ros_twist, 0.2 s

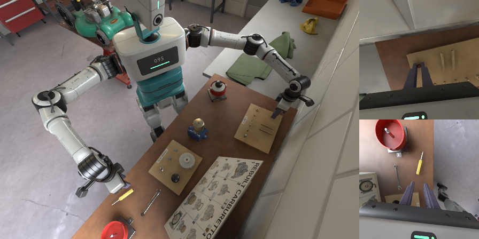R 545 -360 141, 0 0 -100, -96 -27 0, 32. L 541 507 32, 0 0 -100, 46 -89 0, 14. Base. Camera 782 -146 864, -49 16 -86, 42 90 -7

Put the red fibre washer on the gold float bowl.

right_twist: {linear: {x: 0.000, y: 0.000, z: 0.000}, angular: {x: 0.00, y: 0.00, z: 0.00}}
right_gripper: {position: 0.032}
left_twist: {linear: {x: -0.038, y: -0.134, z: 0.100}, angular: {x: 0.00, y: 0.00, z: 0.00}}
left_gripper: {position: 0.011}
cmd_vel: {linear: {x: 0.000, y: 0.000}, angular: {z: 0.00}}
